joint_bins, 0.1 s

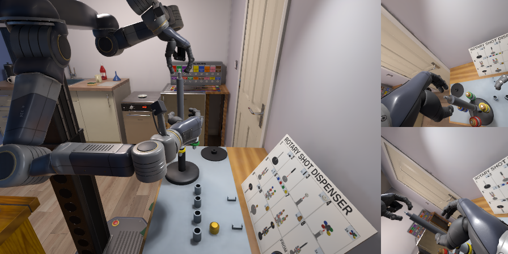R joints 81 37 -76 84 125 -76 5, 440 -180 355, -28 96 2, 96 29 -1, 44, tips 15 17 124, 24 77 126, 6 76 125, -10 40 64, -21 39 59. L joints -1 110 -81 93 76 -115 112, 422 -36 470, 0 0 -100, -91 -42 0, 40, tips 15 -19 124, 23 -74 126, 6 -74 126, -10 -40 66, -21 -39 60. Torso joints 788. Base. Camera 485 -734 565, -3 91 -42, 100 4 0

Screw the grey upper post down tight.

128 128 128 128 128 128 128 118 128 128 128 128 128 128 128 128 128 128 128 128 128 128 128 128 130 124 129 130 131 130 107 128 128 128 128 128 128 128 128 128 128 128 128 128 128 128 128 128 128 128
